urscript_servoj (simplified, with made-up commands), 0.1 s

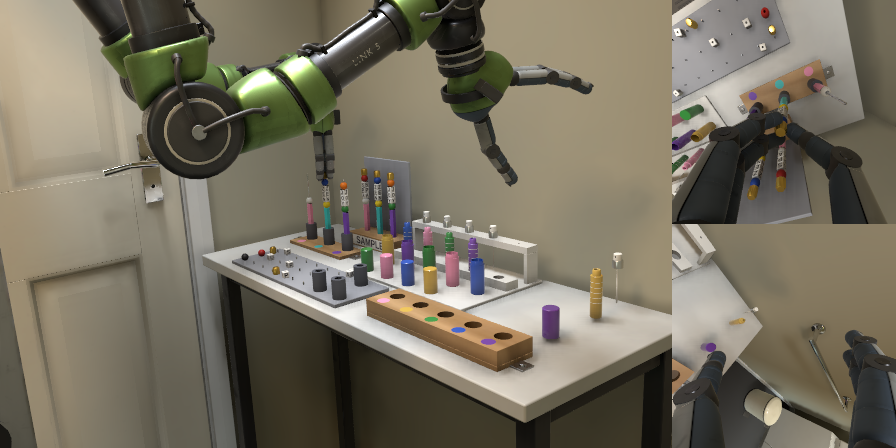R joints 16 2 118 9 -104 13, 578 -348 300, 78 -24 -58, 47 -39 79, 126, tips 0 -75 146, 12 74 147, -12 74 147. L joints 2 25 70 -34 -76 -118, 655 294 169, -1 -1 -100, 49 87 -1, 0, tips 0 10 144, 12 -10 146, -12 -5 145. Torso joints 779. Base. Camera -174 -952 416, 55 80 -24, 81 -58 -7
right: servoj([0.2823, 0.0378, 2.0538, 0.1568, -1.8117, 0.2337])
right: rq_move(0)
right: set_thumb([0.000, -0.075, 0.146])
right: set_index([0.012, 0.074, 0.147])
right: set_middle([-0.012, 0.074, 0.147])
left: servoj([0.0266, 0.4417, 1.2280, -0.5948, -1.3217, -2.0590])
left: rq_move(254)
left: set_thumb([0.000, 0.010, 0.144])
left: set_index([0.012, -0.010, 0.146])
left: set_middle([-0.012, -0.005, 0.145])
set_torso([0.779])
set_base([0.000, 0.000, 0.0000])

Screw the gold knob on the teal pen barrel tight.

right: servoj([0.2820, 0.0382, 2.0529, 0.1565, -1.8113, 0.2339])
left: servoj([0.0840, 0.3583, 1.3532, -0.2685, -1.0639, -2.7119])
left: rq_move(255)
left: set_thumb([0.000, 0.004, 0.142])
left: set_index([0.012, -0.003, 0.144])
left: set_middle([-0.012, -0.003, 0.144])
set_base([0.000, 0.000, 0.0003])
